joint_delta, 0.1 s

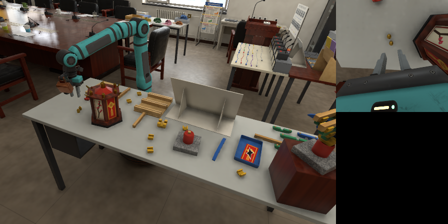R joints 36 1 105 0 75 -34, 541 -347 907, 0 1 -100, 3 100 1, 32. Camera 1557 223 1518, -83 0 -56, -5 100 7

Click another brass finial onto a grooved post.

R501514544499436484500
